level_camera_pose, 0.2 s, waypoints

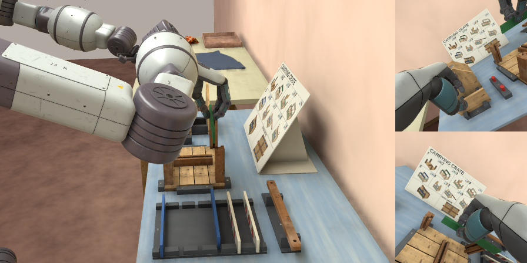R 26 445 1218, 5 100 0, 100 -5 4, 1, tips 21 47 153, 29 69 155, 6 69 154. L -119 500 1524, 14 99 1, -99 14 -4, 22, tips 21 -37 154, 30 -79 154, 6 -79 154. Base. Camera 623, -1 38 92, 100 3 0
R506611554505600500600495504001t500500500i500500500m500500500 L470625631514599501401514496022t500500500i500500500m500500500 B500500500

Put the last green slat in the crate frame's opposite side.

R509612562505600501600495504000t502515494i500490497m500495498 Lt500501499
